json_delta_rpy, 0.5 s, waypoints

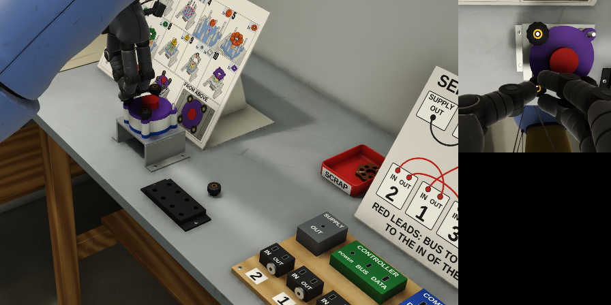R 592 14 135, 0 1 -100, -16 -99 -1, 0, tips 0 -9 174, 15 12 177, -15 15 177. Camera -158 -977 832, 60 57 -56, 71 -70 5

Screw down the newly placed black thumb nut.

{"arm": {"position": {"x": 1.4, "y": -1.3, "z": -2.0}, "rotation": {"roll": -0.1, "pitch": 0.6, "yaw": -56.0}, "thumb": {"thumb_x": 0.0, "thumb_y": 6.1, "thumb_z": -2.9}, "index": {"index_x": 0.0, "index_y": -7.1, "index_z": -3.0}, "middle": {"middle_x": 0.0, "middle_y": -9.0, "middle_z": -2.9}}}
